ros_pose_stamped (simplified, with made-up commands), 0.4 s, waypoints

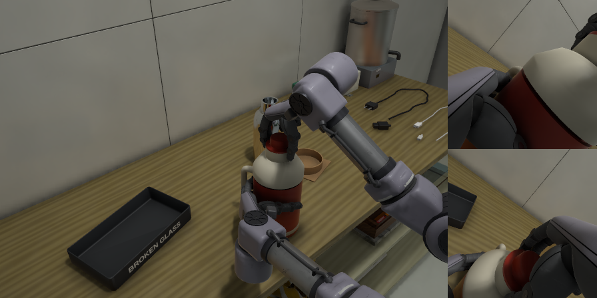R 668 -171 1012, 0 0 -100, 97 -24 0, 51, tips 14 14 124, 24 81 125, 5 80 125, -12 41 57, -27 38 53. L 669 -168 885, -10 -98 -18, -99 10 -1, 96, tips 15 17 121, 26 -108 121, 5 -107 124, -16 -107 121, -39 -101 103. Base. Camera 295 433 1484, 55 -62 -56, -76 -64 -4
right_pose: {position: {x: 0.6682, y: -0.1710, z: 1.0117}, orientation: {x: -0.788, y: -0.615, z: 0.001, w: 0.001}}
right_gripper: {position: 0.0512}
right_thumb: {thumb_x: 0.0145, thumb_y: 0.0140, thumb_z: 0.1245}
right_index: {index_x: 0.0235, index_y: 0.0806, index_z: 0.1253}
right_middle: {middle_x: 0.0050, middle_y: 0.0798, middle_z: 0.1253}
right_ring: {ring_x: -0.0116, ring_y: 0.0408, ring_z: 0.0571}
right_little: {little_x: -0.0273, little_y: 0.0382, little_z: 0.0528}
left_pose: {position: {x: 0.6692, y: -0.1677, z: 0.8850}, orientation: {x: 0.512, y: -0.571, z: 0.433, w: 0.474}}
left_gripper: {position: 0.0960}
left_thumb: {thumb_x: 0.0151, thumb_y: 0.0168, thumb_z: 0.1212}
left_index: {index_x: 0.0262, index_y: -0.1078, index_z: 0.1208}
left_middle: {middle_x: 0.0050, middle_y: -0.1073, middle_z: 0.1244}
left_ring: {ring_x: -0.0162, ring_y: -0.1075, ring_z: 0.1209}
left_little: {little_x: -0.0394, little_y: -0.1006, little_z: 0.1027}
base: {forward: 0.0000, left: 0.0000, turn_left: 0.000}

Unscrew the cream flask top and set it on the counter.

right_pose: {position: {x: 0.6691, y: -0.1708, z: 1.0113}, orientation: {x: -0.472, y: -0.881, z: 0.001, w: -0.002}}
right_gripper: {position: 0.0374}
right_thumb: {thumb_x: 0.0195, thumb_y: 0.0600, thumb_z: 0.1085}
right_index: {index_x: 0.0216, index_y: 0.0560, index_z: 0.1203}
right_middle: {middle_x: 0.0050, middle_y: 0.0560, middle_z: 0.1182}
right_ring: {ring_x: -0.0114, ring_y: 0.0409, ring_z: 0.0567}
right_little: {little_x: -0.0271, little_y: 0.0384, little_z: 0.0525}
left_pose: {position: {x: 0.6690, y: -0.1677, z: 0.8843}, orientation: {x: 0.517, y: -0.569, z: 0.430, w: 0.474}}
left_gripper: {position: 0.0946}
left_thumb: {thumb_x: 0.0155, thumb_y: -0.0102, thumb_z: 0.1271}
left_index: {index_x: 0.0342, index_y: -0.0948, index_z: 0.1238}
left_middle: {middle_x: 0.0060, middle_y: -0.0924, middle_z: 0.1255}
left_ring: {ring_x: -0.0192, ring_y: -0.0975, ring_z: 0.1230}
left_little: {little_x: -0.0494, little_y: -0.0977, little_z: 0.1030}
base: {forward: 0.0004, left: -0.0003, turn_left: 0.000}
